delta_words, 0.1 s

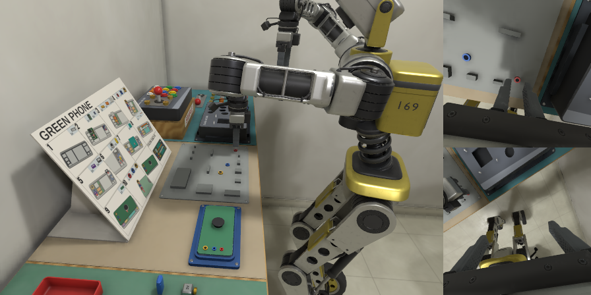R 227 224 1051, 0 100 0, 37 0 93, 110. L 59 457 905, 0 100 0, 7 0 100, 23. Base. Camera 496, 1 47 88, 100 -2 0

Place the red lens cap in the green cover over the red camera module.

L down 3 near 1 tipaway 0 B500500500
